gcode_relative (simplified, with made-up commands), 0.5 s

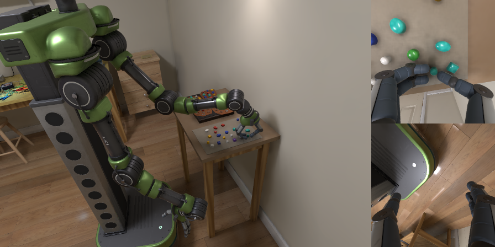R 257 -248 456, -29 8 -95, 73 -63 -28, 126, tips 0 -75 146, 12 74 147, -12 74 147. L 681 -51 783, 0 0 -100, 99 -10 0, 13, tips 0 16 129, 12 -15 130, -12 -14 130. Base. Camera 329 -868 1505, 5 81 -58, 99 -12 -9

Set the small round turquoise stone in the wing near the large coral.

T2 G91 G1 X-0.1 Y0.0 Z-1.3 A0.1 B0.1 C0.0 S5.4
T2 M100 (thumb) 0.0 -4.3 -0.1
T2 M100 (index) 0.0 5.3 -0.1
T2 M100 (middle) 0.0 5.3 -0.2
